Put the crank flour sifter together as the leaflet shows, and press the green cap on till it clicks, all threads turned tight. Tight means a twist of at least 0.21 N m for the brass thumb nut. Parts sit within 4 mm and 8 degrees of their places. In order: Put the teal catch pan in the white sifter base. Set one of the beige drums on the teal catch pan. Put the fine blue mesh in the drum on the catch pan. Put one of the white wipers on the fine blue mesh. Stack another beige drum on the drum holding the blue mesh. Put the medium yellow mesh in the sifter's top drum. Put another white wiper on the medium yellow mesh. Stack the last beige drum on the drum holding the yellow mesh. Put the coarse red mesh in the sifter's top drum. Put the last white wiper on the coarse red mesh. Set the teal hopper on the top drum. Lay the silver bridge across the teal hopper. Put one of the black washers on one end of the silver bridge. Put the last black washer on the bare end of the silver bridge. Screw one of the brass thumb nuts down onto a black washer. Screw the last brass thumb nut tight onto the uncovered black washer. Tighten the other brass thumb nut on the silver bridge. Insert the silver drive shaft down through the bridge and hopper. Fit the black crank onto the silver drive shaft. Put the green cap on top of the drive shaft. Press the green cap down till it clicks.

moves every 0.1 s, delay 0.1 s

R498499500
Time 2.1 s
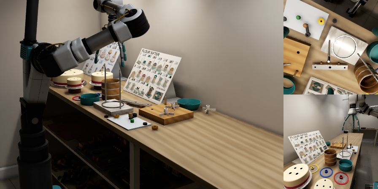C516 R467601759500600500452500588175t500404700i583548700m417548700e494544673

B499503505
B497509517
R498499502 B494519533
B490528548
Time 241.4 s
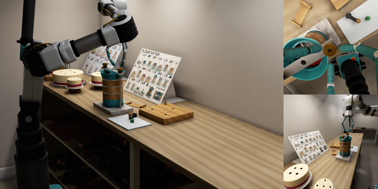C516 R473605766500600500451500413041t500473700i523513700m477513699e482550676

hold
hold
hold
R499506501
R499512501
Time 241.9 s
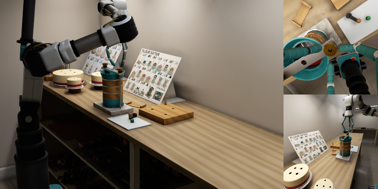C516 R473605766500600500451500413041t500473700i523513700m477513699e482550677

R499518501
R499518501
R499512501
hold
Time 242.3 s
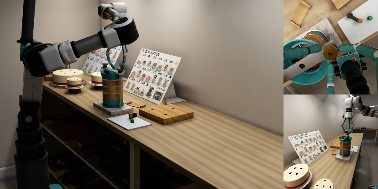C516 R473611766500600500451500413041t500473700i523513700m477513699e483553677

R498501501
Rt500503500i498499500m502499500
Rt500505500i496497500m504498500
Rt500505500i496497500m504498500
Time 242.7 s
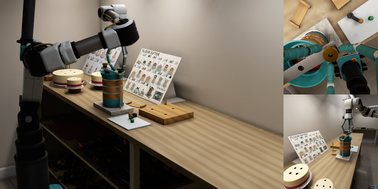C516 R473612766500600500451500413040t500474699i523513700m477513699e483554676

Rt500505500i496498500m504498500
Rt500504500i496498500m504498500
Rt500504499i495498499m504498499
Rt500510497i487493496m511493496
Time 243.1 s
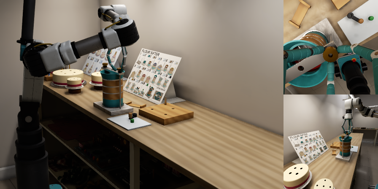C516 R473612766500600500451501413028t500479700i518510700m482510699e483554677

Rt500516494i480488492m518490493
R498499500499501500500t500516494i480488492m517490493
R498499500500510500500t500512496i485491494m512493495
R498498500500519500500t500514496i482490493m514491495
R498498500500527500500t500516495i479489492m516490494e498492498
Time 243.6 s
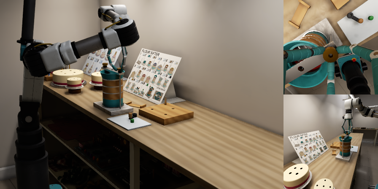C516 R473612766500600500449500414024t500481699i517509699m486509698e483554677

R499498500500530500500t500514496i481491493m513491495
R499498500500531500500t500516495i479489492m516489494
R498499500500531500500t500518494i477488490m518488492
R499499500500530500500e496489499
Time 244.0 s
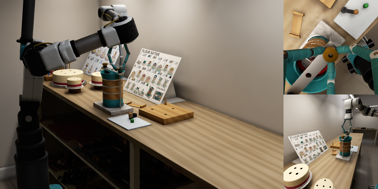C516 R473612766500600500424500435024t500481699i517509699m486509698e482551676

R498498500500530500500
R498498500500531500500m518488492
R498498500500531500500
R498498500500531500500
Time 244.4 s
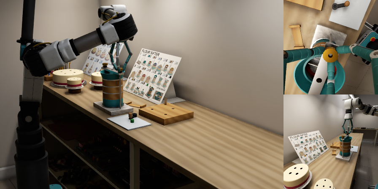C516 R473612766500600500406500466023t500481699i516509699m486509698e481547676

R498498500500531500500
R498498500500531500500e496491498
R498498499500531500500
R498498499500531500500
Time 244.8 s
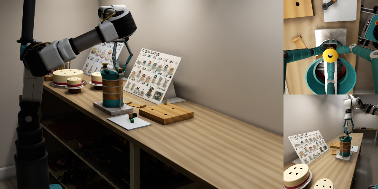C516 R473612767500600500400500501023t500481699i516509699m485509698e480545675

R498498500500531500500e495489499
R498498499500531500500
R498498499500531500500m519487492
R498498500500530500500
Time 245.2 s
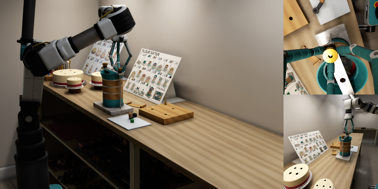C516 R473612766500600500407500536024t500481699i516509699m485509698e478541675

R498498499500531500500e495491500
R498498500499531500500
R498498500500531500500
R498498499500531500500e493488500
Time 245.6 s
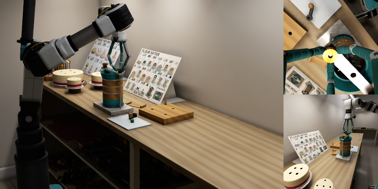C516 R473612766500600500425500567023t500481699i516509699m485509698e477538675

R498498499500531500500
R498498499500531500500
R497498500500531500500m519485491
R497498500500531500500
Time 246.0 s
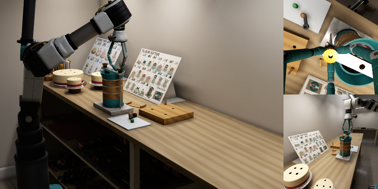C516 R473612766500600500453500589024t500481698i516509699m485509698e474534675

R497498500500531500500e492488502
R497498500500531500500
R498498499500531500500
R497498500500531500500
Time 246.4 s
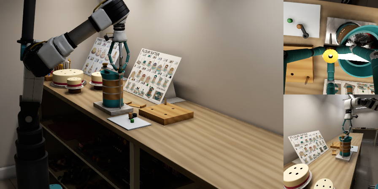C516 R473613766500600500488500599024t500482698i516509699m485509698e472530675

R498498500500531500500e492489502
R497498500500531500500
R497498500500531500500
R497498500500531500500
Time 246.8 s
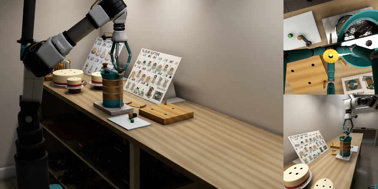C516 R473613766500600500523500597024t500482698i516509699m485510698e469526676

R497498500500530500500e491489503
R497498500500524500500t500516495m518483491
R497497500500518500500
R498498500500513500500i475491491m516479491
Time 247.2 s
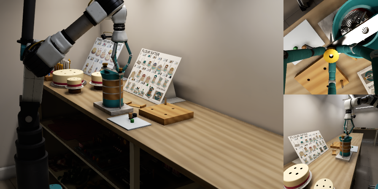C516 R473612766500600500554500584024t500482698i517507699m486512698e466523676

R498498500500511500500
R498498500500511500500i475494491m515477491
R498498500500511500500
R498498500500511500500
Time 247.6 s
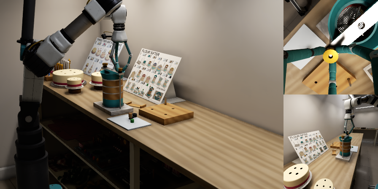C516 R473613766500600500565500576024t500482698i517507698m486513698e465521677

R498498500500510500500i475494491m517478490e495495502
R498498500500510500500
R498498500500510500500t500515495i473496491m518480491
R498498500500511500500
